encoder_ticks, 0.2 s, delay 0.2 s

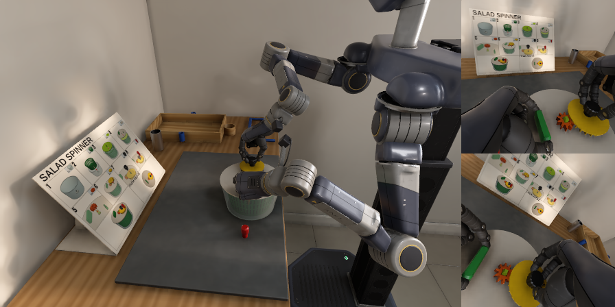R joints -5 103 -101 94 68 -91 111, 436 80 164, 0 0 -100, 98 -19 0, 16, tips 5 30 123, 24 62 124, -1 61 124, -9 40 59, -21 40 53. L joints 84 32 -69 116 67 -77 25, 437 186 139, 1 -68 -73, -100 -1 0, 33, tips 15 -14 124, 16 -79 125, 6 -45 63, -10 -43 56, -22 -41 51. Torso joints 601. Base. Camera 408 833 637, 11 -85 -51, -99 -12 -2
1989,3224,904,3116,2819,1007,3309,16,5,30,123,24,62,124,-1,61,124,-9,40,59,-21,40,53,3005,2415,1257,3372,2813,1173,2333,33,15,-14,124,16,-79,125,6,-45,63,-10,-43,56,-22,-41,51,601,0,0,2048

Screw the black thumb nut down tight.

2020,3227,915,3142,2805,1044,3249,23,4,26,123,24,65,124,1,66,125,-9,40,60,-21,40,54,3002,2420,1263,3373,2816,1170,2338,37,15,-10,124,16,-83,126,6,-45,63,-10,-43,56,-21,-41,51,601,0,0,2048
